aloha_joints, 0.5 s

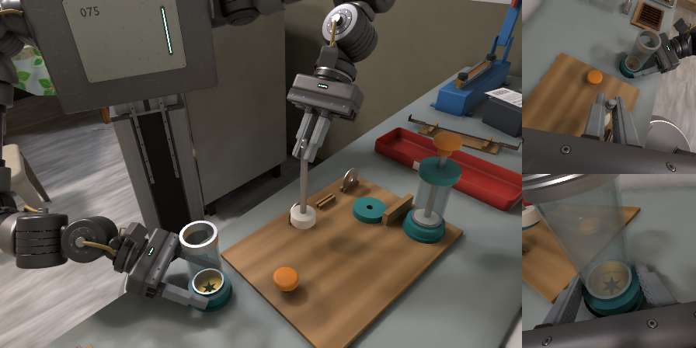R joints 30 19 -41 99 -38 -23 -139, 561 26 28, 46 80 -39, 87 -50 0, 67. L joints 120 58 -121 124 -35 2 -78, 519 224 215, 38 -55 -74, -83 -56 0, 11. Torso joints 710. Camera 988 -2 544, -78 25 -58, 34 94 -5
[2.093, 1.005, -2.118, 2.169, -0.614, 0.038, -1.353, 0.10, 0.516, 0.329, -0.722, 1.720, -0.662, -0.401, -2.418, 0.61, 0.710]

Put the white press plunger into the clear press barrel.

[2.224, 0.646, -1.992, 2.128, -0.715, -0.042, -0.832, 0.00, 0.516, 0.329, -0.723, 1.717, -0.663, -0.400, -2.419, 0.55, 0.711]
